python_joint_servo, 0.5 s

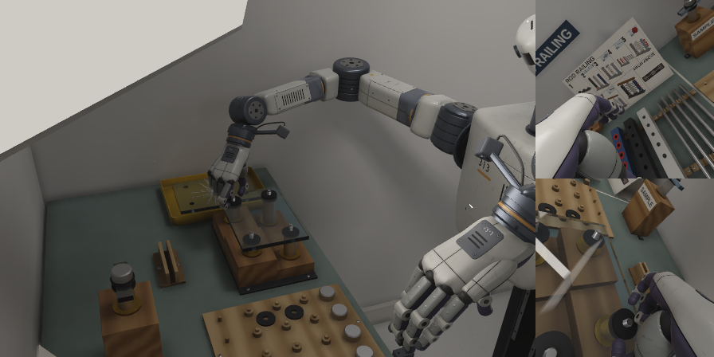R joints 100 73 -102 94 111 -55 -32, 552 -366 901, 0 0 -100, 69 72 0, 30, tips 16 15 107, 16 78 108, 6 43 74, -10 41 64, -22 39 59. L joints 107 68 -63 116 87 -101 46, 460 306 1135, 0 0 -100, -100 0 0, 96, tips 15 12 123, 21 -106 124, 4 -106 125, -13 -107 122, -28 -104 102. Torso joints 593. Base. Camera 798 692 1596, -26 -83 -50, -96 30 0
right.servo_j([1.749, 1.282, -1.783, 1.649, 1.939, -0.957, -0.555])
right.gripper.move(0.030)
right.move_thumb(0.016, 0.015, 0.107)
right.move_index(0.016, 0.078, 0.108)
right.move_middle(0.006, 0.043, 0.074)
right.move_ring(-0.010, 0.041, 0.064)
right.move_little(-0.022, 0.039, 0.059)
left.servo_j([1.863, 1.187, -1.095, 2.028, 1.518, -1.759, 0.806])
left.gripper.move(0.096)
left.move_thumb(0.015, 0.012, 0.123)
left.move_index(0.021, -0.106, 0.124)
left.move_middle(0.004, -0.106, 0.125)
left.move_ring(-0.013, -0.107, 0.122)
left.move_little(-0.028, -0.104, 0.102)
torso.move(0.593)
base.move(0.000, 0.000, 0.000)

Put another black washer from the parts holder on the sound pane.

right.servo_j([1.829, 1.208, -1.792, 1.677, 1.972, -1.005, -0.529])
right.move_index(0.016, 0.079, 0.108)
right.move_middle(0.006, 0.043, 0.075)
right.move_ring(-0.010, 0.041, 0.065)
right.move_little(-0.021, 0.039, 0.060)
left.servo_j([1.863, 1.187, -1.095, 2.027, 1.518, -1.758, 0.804])
